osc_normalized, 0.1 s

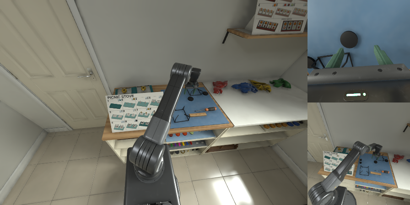R 647 -445 89, 1 0 -100, 9 100 0, 76. Base. Head -6 46. Camera -87 -11 759, 69 -7 -72, -11 -99 0

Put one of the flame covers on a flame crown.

[-0.012, -0.052, -0.058, 0.000, 0.000, 0.000, -0.38, 0.000, 0.000, 0.000, 0.000, 0.000]
